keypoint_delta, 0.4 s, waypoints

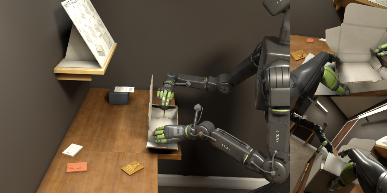R 125 695 1391, -16 75 -64, -19 -66 -73, 96, tips 15 -12 123, 24 104 125, 6 105 125, -10 40 66, -21 39 59. L 121 737 1207, -19 65 73, 98 13 13, 96, tips 16 11 122, 23 -99 126, 4 -106 125, -12 -107 122, -28 -105 102. Base. Camera 1593, 1 42 91, 100 -3 0

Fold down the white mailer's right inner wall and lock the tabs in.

R499502499500499499500498500t500505500i500500500m500500500r500500499l500500500 L499508503495496498520507503t502497501i481502497m509512502r500499500l500499500 B500500500
